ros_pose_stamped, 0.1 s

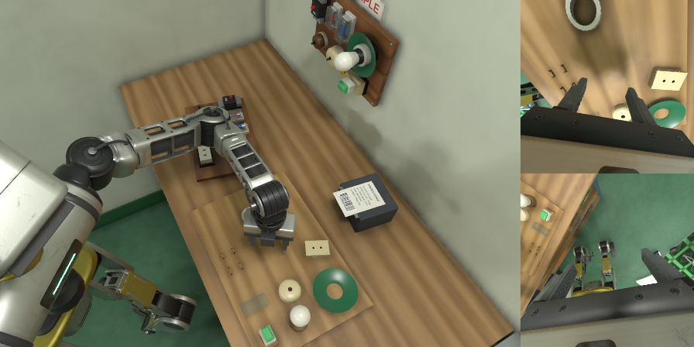R 352 -196 331, 0 0 -100, 0 -100 0, 110. L 425 232 76, -1 0 -100, 100 9 -1, 66. Base. Camera 499 -152 933, -13 55 -82, 98 22 -1
right_pose: {position: {x: 0.3524, y: -0.1964, z: 0.3311}, orientation: {x: 1.000, y: 0.000, z: 0.000, w: 0.000}}
right_gripper: {position: 0.1100}
left_pose: {position: {x: 0.4254, y: 0.2316, z: 0.0758}, orientation: {x: -0.675, y: -0.738, z: 0.003, w: 0.003}}
left_gripper: {position: 0.0664}
base: {forward: 0.0000, left: 0.0000, turn_left: 0.000}

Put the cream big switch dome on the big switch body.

right_pose: {position: {x: 0.3523, y: -0.1965, z: 0.3310}, orientation: {x: 1.000, y: 0.000, z: 0.000, w: 0.000}}
left_pose: {position: {x: 0.4580, y: 0.1907, z: 0.0728}, orientation: {x: -0.691, y: -0.723, z: -0.001, w: 0.000}}
base: {forward: -0.0003, left: 0.0000, turn_left: 0.000}
